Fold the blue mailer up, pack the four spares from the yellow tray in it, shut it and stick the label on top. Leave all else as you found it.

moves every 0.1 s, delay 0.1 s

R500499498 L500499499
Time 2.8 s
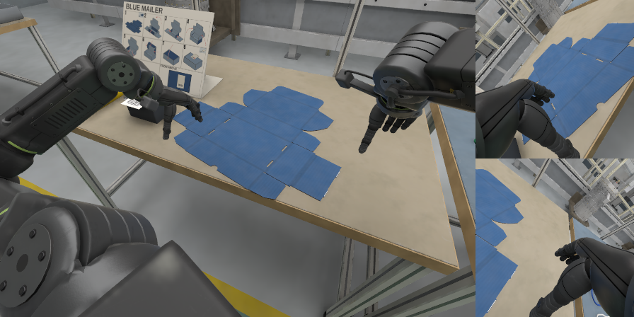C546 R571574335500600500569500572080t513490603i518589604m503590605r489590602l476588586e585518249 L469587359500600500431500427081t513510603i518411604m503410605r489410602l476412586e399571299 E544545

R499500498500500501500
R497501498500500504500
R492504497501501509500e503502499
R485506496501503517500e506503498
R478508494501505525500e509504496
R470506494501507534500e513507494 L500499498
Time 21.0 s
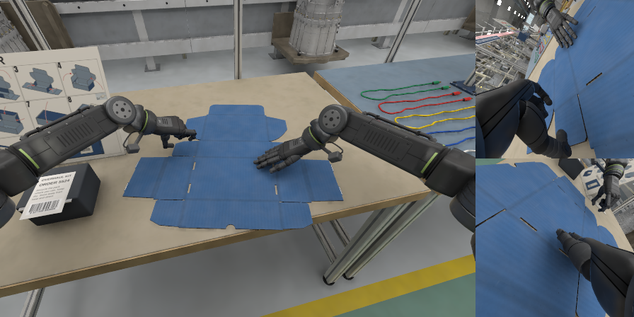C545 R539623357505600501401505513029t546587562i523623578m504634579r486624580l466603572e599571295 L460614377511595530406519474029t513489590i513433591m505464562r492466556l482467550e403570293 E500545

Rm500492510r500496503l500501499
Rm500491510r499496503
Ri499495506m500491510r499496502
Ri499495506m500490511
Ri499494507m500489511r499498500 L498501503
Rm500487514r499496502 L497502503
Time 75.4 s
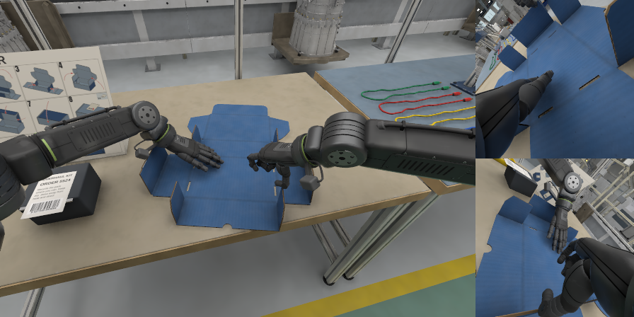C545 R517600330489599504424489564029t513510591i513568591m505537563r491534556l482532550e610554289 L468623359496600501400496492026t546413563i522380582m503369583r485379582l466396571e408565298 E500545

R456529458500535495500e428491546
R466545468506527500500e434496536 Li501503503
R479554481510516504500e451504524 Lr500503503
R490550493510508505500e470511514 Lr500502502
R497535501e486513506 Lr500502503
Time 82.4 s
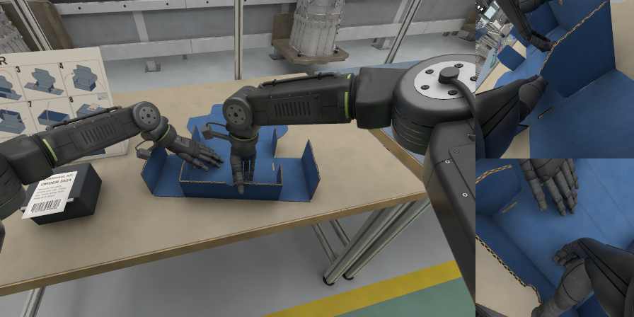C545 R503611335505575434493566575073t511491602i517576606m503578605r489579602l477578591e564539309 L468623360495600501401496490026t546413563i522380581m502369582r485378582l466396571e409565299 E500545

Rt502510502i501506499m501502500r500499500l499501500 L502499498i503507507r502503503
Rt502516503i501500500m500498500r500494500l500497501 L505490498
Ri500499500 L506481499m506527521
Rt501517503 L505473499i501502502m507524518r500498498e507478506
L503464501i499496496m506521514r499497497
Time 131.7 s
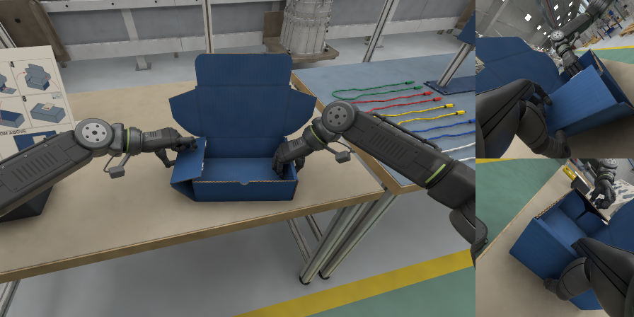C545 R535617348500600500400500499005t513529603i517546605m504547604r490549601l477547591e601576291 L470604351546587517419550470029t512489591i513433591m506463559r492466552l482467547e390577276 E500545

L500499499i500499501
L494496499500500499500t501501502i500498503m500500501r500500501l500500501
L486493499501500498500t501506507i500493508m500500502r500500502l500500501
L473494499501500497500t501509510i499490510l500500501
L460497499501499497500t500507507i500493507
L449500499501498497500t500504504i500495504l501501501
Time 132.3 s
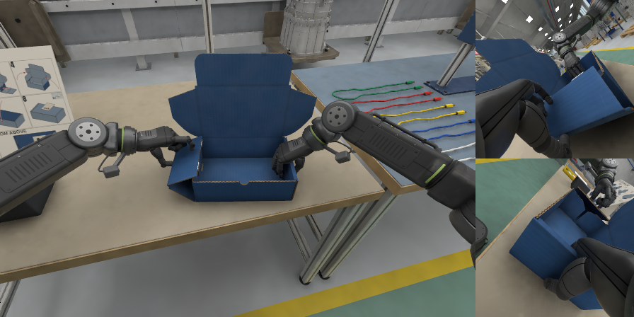C545 R535617348500600500400500499005t513529603i517547605m504547604r490549601l477548591e601577291 L466602350548586518420551470039t513496597i513425599m506463561r492466555l482467549e389577274 E500545

L441503499501496497500i501497502
L438502495502496495500i500499500e485496474
L440500492503496494500
L455498492i500501499
L473499494502498497500
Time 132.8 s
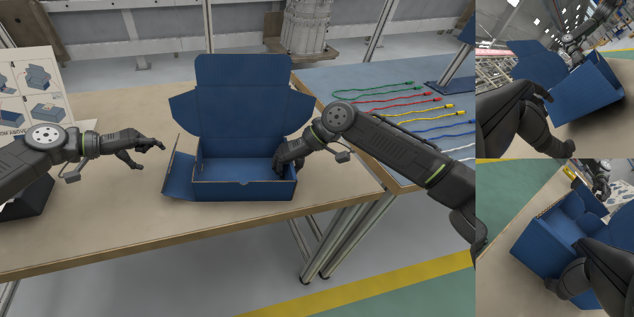C545 R535617348500600500400500499004t513530603i517547605m504547604r490549601l477548591e601577291 L445603350552583522424556468045t513500601i513421602m506463562r492466555l482468550e383577264 E500545

hold
hold
Ri500492497l501499500
hold
hold
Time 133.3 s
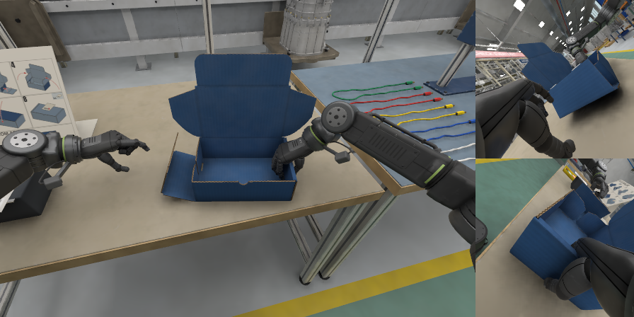C545 R535617348500600500400500499004t513530603i518547605m504548604r490549601l477547592e601577291 L438603349554581524426559468045t513500601i513421602m506463562r492466555l482468550e382576261 E500545

hold
L501498498
hold
L501498497
L501499498
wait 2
Lm500500501
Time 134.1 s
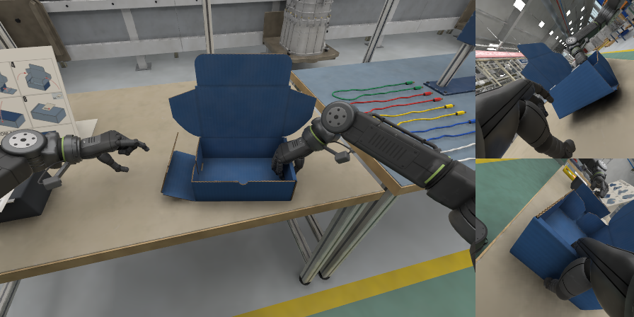C545 R535617348500600500400500499004t513530603i518547605m504548604r490549601l477547592e601577291 L439602348554581524426559467045t513500601i513421602m506463562r492466555l482468550e381576260 E500545

Lt500502501i501498502m499500507r500501502l500500501
Lt500505502i502494503m498493525r500502515l501502508
Lt501508502i504491502m498469539r497483540l499495528
Lt501509501i504493501m498450534r496454544l496470539
Lt500506500m500461518r496449529l491448527
Lm501477502r500461508l494454509
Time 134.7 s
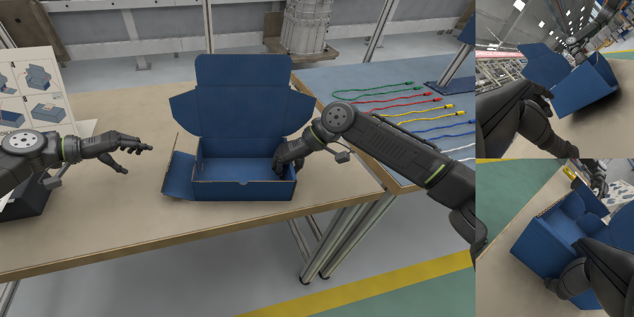C545 R535617348500600500400500499004t513530603i518547605m504548604r490549601l477547592e601577291 L439602348554581524426559468072t514508604i517411604m503436602r489452595l482463579e381576260 E500545

Lt499500500m500490499r501482499l498471495
Lr501491498l501489495
L501501500t499496501i500504500m500505500r501503499l501504502
L500504503500501500500t500490501i500510500m500509500r501510499
L505509505500503499500i500509500m500505500r500510500
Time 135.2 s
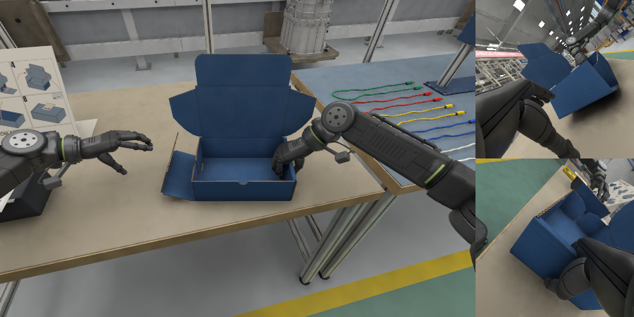C545 R535617348500600500400500499004t513530603i518547605m504548604r490549601l477547592e601577291 L439602348554581524426559468081t513510604i518414605m503413605r489412602l476415587e381576260 E500545

L518513503501506495500i500503499m500505500r500505500l501502501
L532514500503508492500m500501500r500502500l501501500
L541514498504508491500t500494501i500502500m500504500e518530513
L543513497503506491500t500498500i500501500m500501500e518530511
L539512498503504493500t500494500i500502500m500501500e518530508
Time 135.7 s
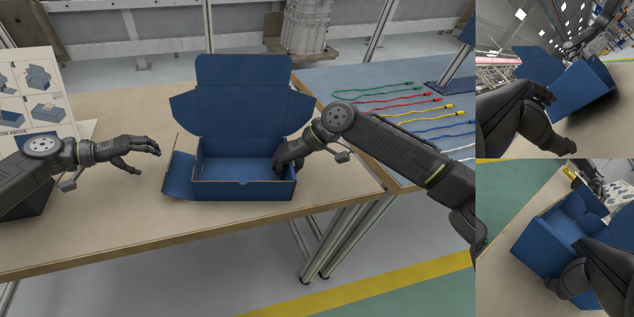C545 R535617348500600500400500499004t514530603i518547605m504548604r490549601l477547592e601577291 L446607349560577521428564474066t513500604i517422605m503421605r490422602l477421590e385582265 E500545

L533512498502502495500t500501500i501500500m500501500l500501501e516525506
L527510498
L523507498i500499500
L520503499l500499500
L517499499
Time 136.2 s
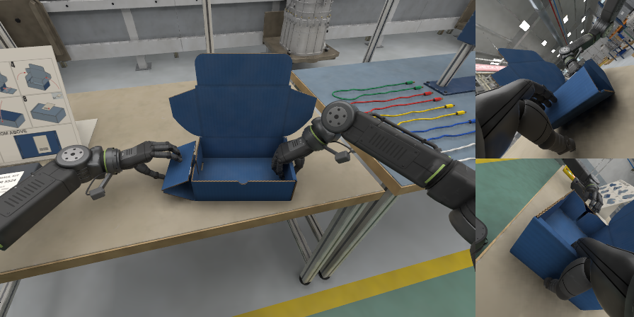C545 R535617348500600500400500499004t514530603i518547605m504548604r490549601l477547592e601577291 L459611349566572521431569478063t513498605i518423605m503423605r490422602l477422591e391591267 E500545

L514492499500500499500
L512486499501500498500
L510480499501500496500i501500500
L511478498502500494500
L512477498502500493500
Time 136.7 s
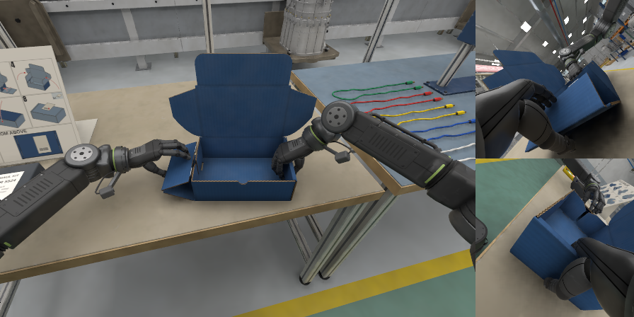C545 R535617348500600500400500499004t514530603i518547605m504548604r490549601l477547592e601577291 L464608349567571521433571478063t513499605i517422605m503423605r490422602l477422591e392591268 E500545

L514479498502500493500
L518481499501500497500
L521484499500500501500
L525487500499500505500t500498500
L527490500498501507500
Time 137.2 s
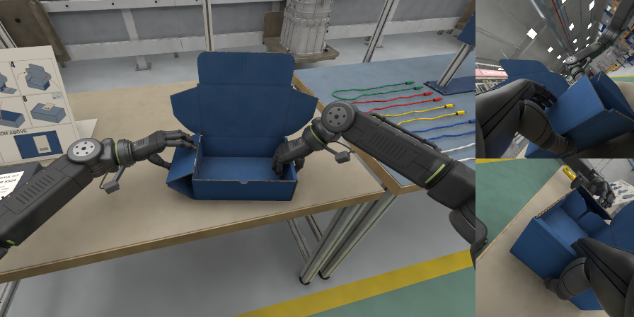C545 R535617348500600500400500499004t514530603i518547605m504548604r490549601l477547592e602577291 L470600348571566523437575480065t512500605i518422605m503423605r490422602l477422591e393591269 E500545

L529493500498502509500e506485521
L529496499497506511500t501496500i499500500e508482525
L526499499496510517500t501495500
L520502498495515522500t502495500
L515504497495517525500t502495500
